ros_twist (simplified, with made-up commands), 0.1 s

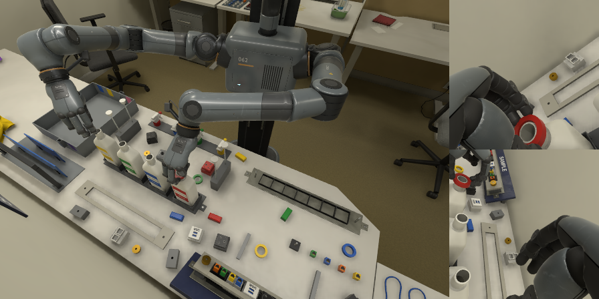R 549 -443 314, -1 0 -100, 76 65 0, 38, tips 17 19 124, 26 74 125, 6 74 125, -13 40 66. L 574 -161 213, 0 0 -100, -98 17 0, 34, tips 17 -22 123, 26 -72 125, 6 -72 124, -13 -42 57. Base. Camera 883 72 794, -58 -17 -79, -27 96 0

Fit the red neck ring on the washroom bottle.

right_twist: {linear: {x: 0.000, y: 0.000, z: 0.000}, angular: {x: 0.00, y: 0.00, z: 0.00}}
right_gripper: {position: 0.038}
right_thumb: {thumb_x: 0.000, thumb_y: 0.000, thumb_z: 0.000}
right_index: {index_x: 0.000, index_y: 0.000, index_z: 0.000}
right_middle: {middle_x: 0.000, middle_y: 0.000, middle_z: 0.000}
right_ring: {ring_x: 0.000, ring_y: 0.000, ring_z: 0.000}
left_twist: {linear: {x: 0.001, y: 0.004, z: -0.062}, angular: {x: 0.00, y: 0.00, z: 0.00}}
left_gripper: {position: 0.019}
left_thumb: {thumb_x: 0.000, thumb_y: 0.000, thumb_z: 0.000}
left_index: {index_x: 0.000, index_y: 0.000, index_z: 0.000}
left_middle: {middle_x: 0.000, middle_y: 0.000, middle_z: 0.000}
left_ring: {ring_x: 0.000, ring_y: 0.000, ring_z: 0.000}
cmd_vel: {linear: {x: 0.000, y: 0.000}, angular: {z: 0.00}}
